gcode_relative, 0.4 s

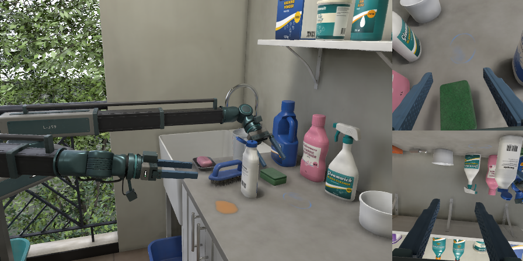R 727 208 1117, 72 67 -17, -68 73 1, 56. L 845 652 1011, 69 -39 -61, -61 -77 -18, 80. Camera 1113 -463 1468, -46 84 -29, 88 48 1

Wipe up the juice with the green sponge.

T2 G91 G1 X17.1 Y11.6 Z-27.2 A7.0 B7.1 C5.0 S80.0
